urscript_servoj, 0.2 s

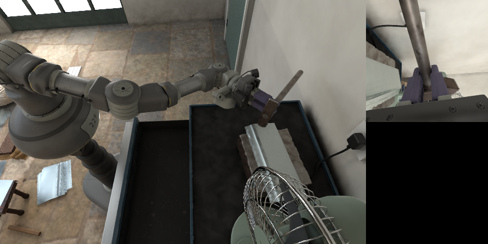R joints 21 102 87 54 -13 -84 2, 819 -103 1150, 66 -75 6, 7 14 99, 19. Torso joints 297. Camera 593 -489 1647, -7 57 -82, 100 1 -8
servoj([0.3614, 1.7878, 1.5113, 0.9403, -0.2296, -1.4616, 0.0405])
rq_move(205)
set_torso([0.297])

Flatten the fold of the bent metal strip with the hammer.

servoj([0.2676, 1.9160, 1.5015, 0.7237, -0.3195, -1.3742, 0.3779])
rq_move(255)
